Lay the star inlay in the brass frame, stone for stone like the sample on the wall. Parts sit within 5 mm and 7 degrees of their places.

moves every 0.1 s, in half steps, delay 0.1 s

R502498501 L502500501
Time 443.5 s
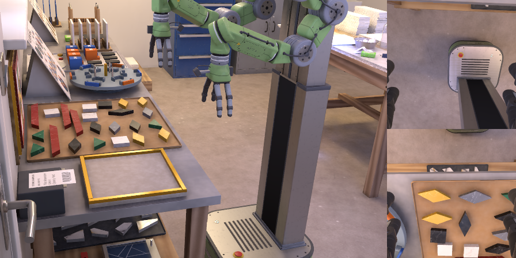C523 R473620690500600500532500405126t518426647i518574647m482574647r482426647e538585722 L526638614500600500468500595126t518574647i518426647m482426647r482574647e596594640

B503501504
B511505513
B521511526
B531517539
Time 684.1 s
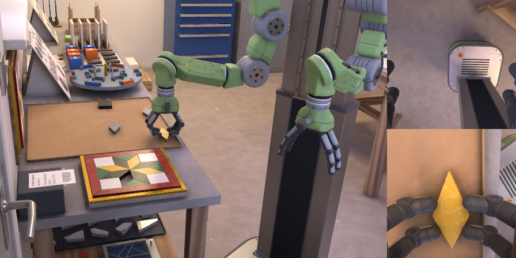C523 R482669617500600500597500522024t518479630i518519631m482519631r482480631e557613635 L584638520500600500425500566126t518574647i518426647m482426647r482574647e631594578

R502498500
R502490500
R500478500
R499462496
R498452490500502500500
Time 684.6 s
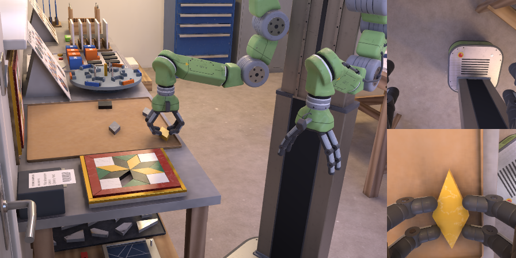C523 R482667617500600500597500522024t518479630i518519631m482519631r482480631e557612635 L584638520500600500424500566126t518574647i518426647m482426647r482574647e631594578

R495460472500504500500t500507497i500487493m500486493r500514493
R489472449500506500500
R481486426500508500500
R476496407500508500500
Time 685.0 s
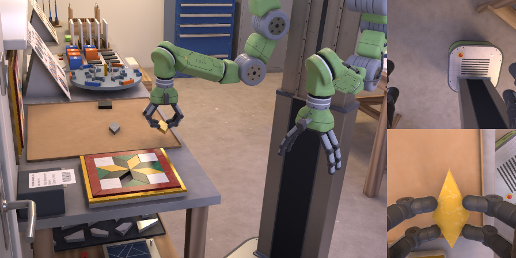C523 R481659611499600500598501520024t518479630i518519631m482519631r482480631e553611635 L584638520500600500424500566126t518574647i518426647m482426647r482574647e631594578

R473500395500510498500
R473498393498512499500
R474498391498512500500
R474498391498510500500
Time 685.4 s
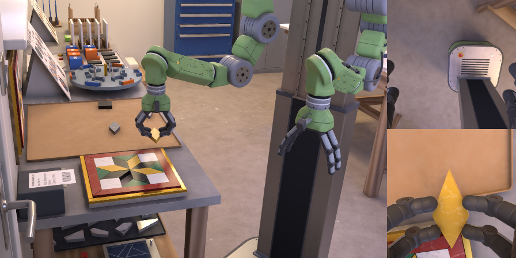C523 R475659587500600500599500511024t518479630i518519631m482519631r482480631e537611625 L583638520500600500425500566126t518574647i518426647m482426647r482574647e631594578

R474498389498510500500
R472496390498512500500
R474498391499512502500
R474498391499512502500
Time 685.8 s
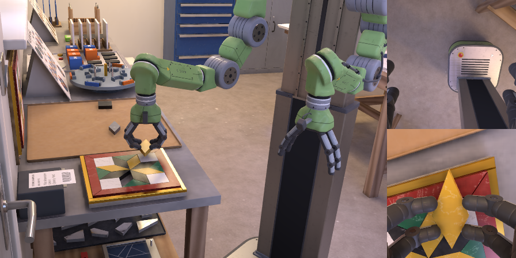C523 R469659563500600501600500503024t518479630i518519631m482519631r482480631e524608611 L584638520500600500425500566126t518574647i518426647m482426647r482574647e631594578

R474498391496512501500
R473496395496510501500
R477500409498508500500
R481504424498508500500
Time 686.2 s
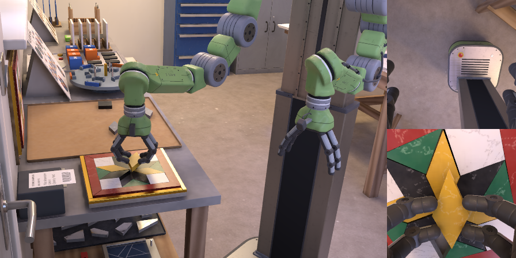C523 R464659543500600501600500496024t518479630i518519631m482519631r482480631e516602599 L584638520500600500425500566126t518574647i518426647m482426647r482574647e631594578

R487508450
R492510469497504503500
R497506488
hold
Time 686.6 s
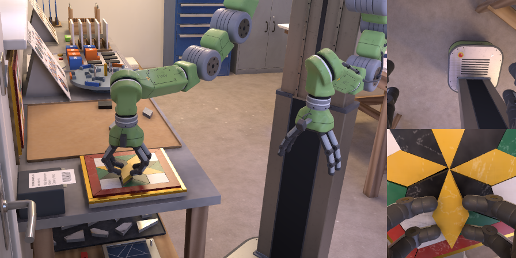C523 R461661530500600501600500492024t518479630i518519631m482519631r482480631e511594589 L584638520500600500425500566126t518574647i518426647m482426647r482574647e631594578

R499498502
hold
hold
R502502501
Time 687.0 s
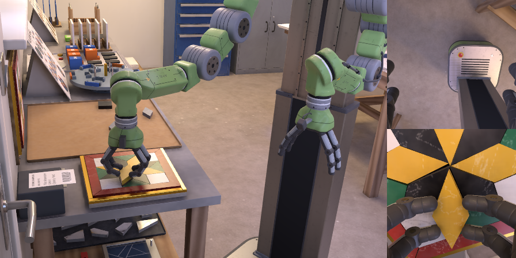C523 R460661530499600500600501491024t518479630i518519631m482519631r482480631e511594589 L584638520500600500424500566126t518574647i518426647m482426647r482574647e631594578

R503506503
R503512503502502500500
R500514502
R502512500
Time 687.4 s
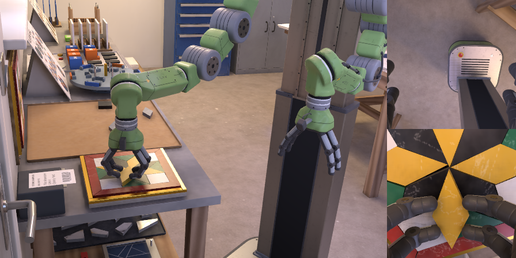C523 R460663530500600501600500491024t518479630i518519631m482519631r482480631e510594588 L584638520500600500424500566126t518574647i518426647m482426647r482574647e631594578

R500510502t500506497i500490495m500490495r500511495
Rt500502499i500496499m500496499r500504499
Rt500499500i500501500m500501500r500499500
Rt500498500
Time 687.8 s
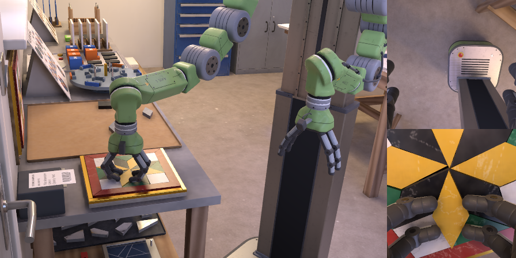C523 R460665530500600501600500491024t518479630i518519631m482519631r482480631e510594588 L584638520500600500425500566126t518574647i518426647m482426647r482574647e631594578

Rt500497500i500503500m500502500r500497500
Rt500497500i500505500m500505500r500496500
Rt500499500i500504500
Rr500498500
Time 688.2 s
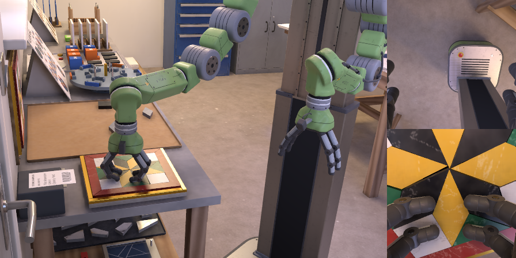C523 R460665530500600501600500491029t518476630i518521631m482521631r482477631e510594588 L584638520500600500425500566126t518574647i518426647m482426647r482574647e631594578

hold
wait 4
R503498503
hold
hold
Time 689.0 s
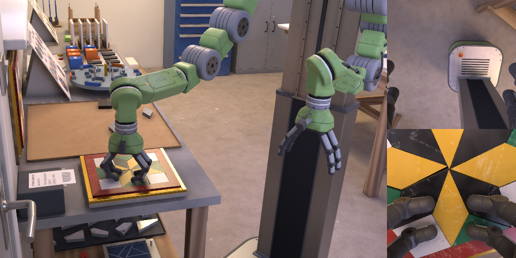C523 R460665530500600501600500491032t518476630i518524631m482524631r482476631e510594588 L584638520500600500425500566126t518574647i518426647m482426647r482574647e631594578

hold
R502490501
R502478501r500501500
R507458502
R516442504500498500500t500498501i500502500m500502500r500498500
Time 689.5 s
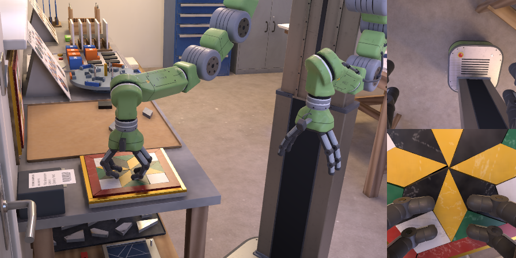C523 R461662530500600501600500491032t518476630i518524631m482524631r482476631e511594589 L584638520500600500424500566126t518574647i518426647m482426647r482574647e631594578

R535428508500496500500t500492501i500508500m500508500r500492500
R557424512500494500500t500489506i500513507m500513507r500487507
R581436516500492500500t500487511i500517514m500517514r500483514
R596454519502490500500t500489513i500512513m500512513r500488513
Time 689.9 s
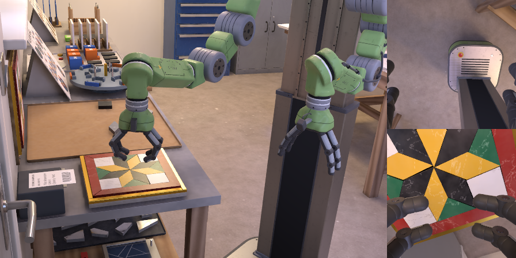C523 R469647532499600500600501494050t518467634i518533635m482533635r482467635e516597592 L584638520500600500424500566126t518574647i518426647m482426647r482574647e631594578

R606474520501490498500i500507508m500507508r500493508
R610488519501490498500r500499502
R613498521501490498500t500499501
R608500520501490498500
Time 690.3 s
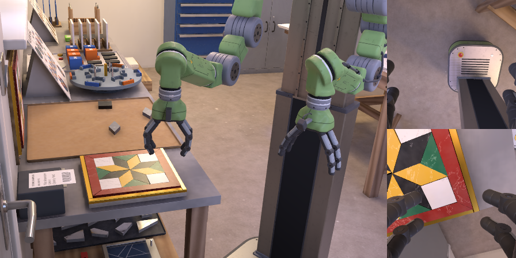C523 R491642536499600500600501501069t518459646i518544646m482544646r482457646e528601599 L584638520500600500424500566126t518574647i518426647m482426647r482574647e631594578

R594502519501490498500t500498500
R578502515501492498500t500499500
R554502511
R533500506500496498500
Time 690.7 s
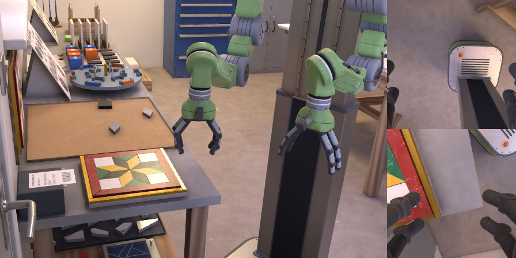C523 R510642539499600500600501507070t518457646i518544646m482544646r482457645e537605606 L584638520500600500425500566126t518574647i518426647m482426647r482574647e631594578

R516500504
hold
hold
hold
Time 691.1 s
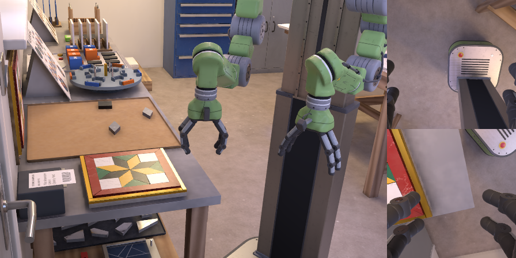C523 R513643539500600500600500508070t518457646i518544646m482544646r482457645e539605608 L584638520500600500425500566126t518574647i518426647m482426647r482574647e631594578

hold
hold
hold
hold
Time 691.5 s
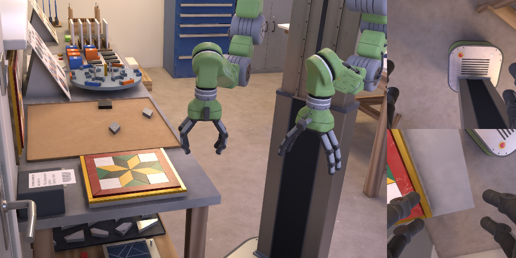C523 R513642539500600500600500508070t518457646i518544646m482544646r482457645e539605608 L584638520500600500425500566126t518574647i518426647m482426647r482574647e631594578

hold
hold
hold
hold
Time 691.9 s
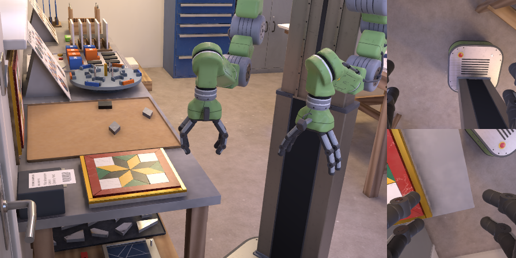C523 R513643539500600500600500508070t518457646i518543646m482544646r482457645e539605608 L584638520500600500425500566126t518574647i518426647m482426647r482574647e631594578

done
